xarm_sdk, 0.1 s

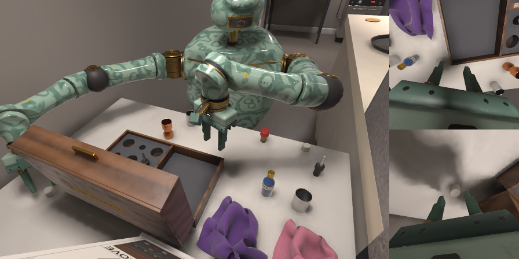R 670 -519 45, 31 23 -92, -60 80 0, 46. L 513 -16 153, 0 0 -100, -59 -81 0, 46. Base. Camera 972 41 584, -74 -18 -64, -20 98 -5
right.set_servo_cartesian([670.2, -519.0, 45.0, -179.9, 22.3, -143.3])
right.set_gripper_position(355)
left.set_servo_cartesian([513.4, -16.3, 153.2, 179.9, -0.2, -36.4])
left.set_gripper_position(356)
base.move(0.0, 0.0, 0.0)

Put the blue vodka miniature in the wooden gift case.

right.set_servo_cartesian([674.5, -515.6, 31.5, -179.7, 22.7, -143.6])
left.set_servo_cartesian([513.1, -16.4, 153.5, 179.9, -0.2, -36.4])
